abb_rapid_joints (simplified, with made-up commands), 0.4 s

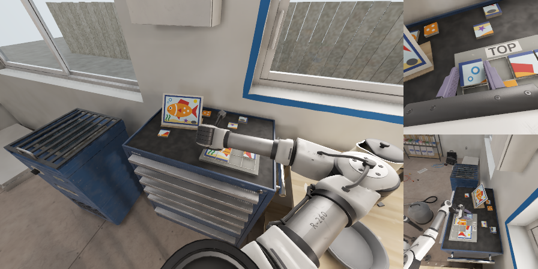R joints 58 98 -95 128 -139 79 93, 787 2 1009, 77 -17 -61, -22 -98 0, 49. Torso joints 669. Base. Camera 253 11 1468, 74 9 -66, 13 -99 0
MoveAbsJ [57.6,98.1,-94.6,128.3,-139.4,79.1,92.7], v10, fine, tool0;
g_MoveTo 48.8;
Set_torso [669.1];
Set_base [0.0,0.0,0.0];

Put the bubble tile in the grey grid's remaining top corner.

MoveAbsJ [57.2,97.6,-95.8,128.1,-140.6,79.0,93.2], v20, fine, tool0;
g_MoveTo 38.8;
